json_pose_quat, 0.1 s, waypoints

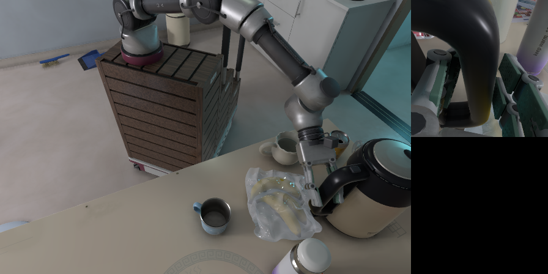R 715 714 140, 77 46 -44, 41 -89 -21, 40. Camera 1104 530 701, -62 -22 -75, -36 93 2
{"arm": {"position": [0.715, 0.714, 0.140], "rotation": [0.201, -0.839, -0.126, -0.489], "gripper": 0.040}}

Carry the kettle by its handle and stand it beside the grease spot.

{"arm": {"position": [0.714, 0.716, 0.181], "rotation": [0.222, -0.838, -0.117, -0.485], "gripper": 0.031}}
